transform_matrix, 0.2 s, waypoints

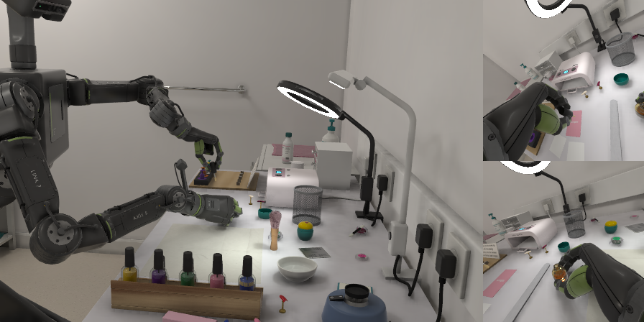R 555 -48 19, 25 78 -58, 97 -21 14, 23, tips 16 28 124, 24 68 125, 7 66 125, -10 43 56, -22 42 51. L 527 105 121, 24 4 -97, -91 -34 -24, 8, tips 15 -35 124, 24 -59 125, 6 -58 125, -10 -43 56, -22 -41 51. Base. Camera 419 -1368 455, 13 97 -21, 99 -13 3
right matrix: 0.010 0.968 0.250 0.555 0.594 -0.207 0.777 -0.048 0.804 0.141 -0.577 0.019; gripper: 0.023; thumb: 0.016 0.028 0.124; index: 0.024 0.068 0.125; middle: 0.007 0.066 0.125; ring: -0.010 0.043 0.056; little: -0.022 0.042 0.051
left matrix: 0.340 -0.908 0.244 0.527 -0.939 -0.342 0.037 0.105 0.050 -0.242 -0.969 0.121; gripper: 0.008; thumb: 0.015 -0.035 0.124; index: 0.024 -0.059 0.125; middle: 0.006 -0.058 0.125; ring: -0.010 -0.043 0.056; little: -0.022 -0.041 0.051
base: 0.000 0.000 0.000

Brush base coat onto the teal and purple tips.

right matrix: 0.010 0.968 0.251 0.555 0.595 -0.207 0.777 -0.048 0.804 0.141 -0.578 0.018; gripper: 0.009; thumb: 0.017 0.057 0.113; index: 0.021 0.048 0.119; middle: 0.006 0.054 0.121; little: -0.021 0.041 0.052
left matrix: 0.211 -0.929 0.305 0.519 -0.976 -0.217 0.016 0.158 0.052 -0.301 -0.952 0.122; gripper: 0.000; thumb: 0.018 -0.050 0.119; index: 0.022 -0.047 0.121; middle: 0.006 -0.055 0.124; ring: -0.010 -0.042 0.056; little: -0.021 -0.041 0.051
